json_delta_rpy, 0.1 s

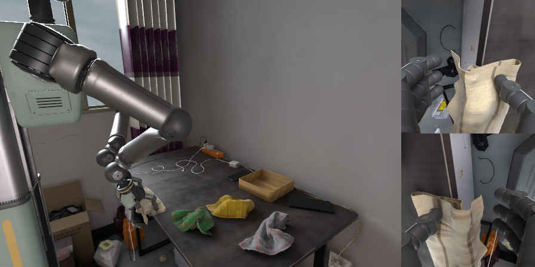R 291 -52 730, 41 5 -91, -91 -10 -41, 67, tips 0 -44 145, 23 42 146, 0 41 147, -23 42 147. L 274 141 731, 42 4 -91, 90 10 42, 69, tips 0 44 145, 23 -42 147, 0 -42 147, -23 -41 147. Base. Camera 146 -873 1255, 43 87 -23, 89 -45 -4

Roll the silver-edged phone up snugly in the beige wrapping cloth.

{"right": {"position": {"x": 0.8, "y": 0.4, "z": -0.5}, "thumb": {"thumb_x": 0.0, "thumb_y": 1.1, "thumb_z": 0.0}}, "left": {"position": {"x": -0.8, "y": -0.1, "z": -0.9}, "grip": 0.53, "index": {"index_x": 0.0, "index_y": 1.4, "index_z": 0.0}, "middle": {"middle_x": 0.0, "middle_y": 1.3, "middle_z": -0.3}}}
